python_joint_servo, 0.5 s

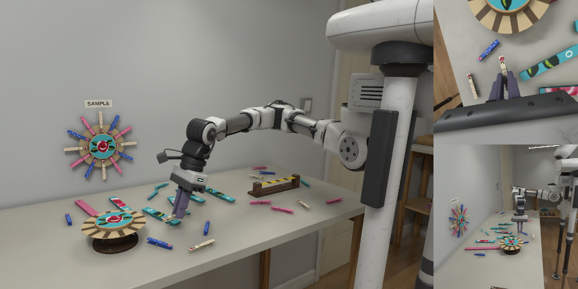R joints 15 96 -90 122 -90 69 18, 522 368 57, 0 32 -95, 100 1 0, 9. Torso joints 627. Base. Camera -153 702 398, 81 -55 -20, -55 -83 2
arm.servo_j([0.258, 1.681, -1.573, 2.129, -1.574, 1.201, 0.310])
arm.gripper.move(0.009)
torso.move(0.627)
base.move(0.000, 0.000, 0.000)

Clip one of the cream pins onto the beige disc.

arm.servo_j([0.204, 1.677, -1.572, 1.985, -1.545, 1.211, 0.232])
arm.gripper.move(0.000)
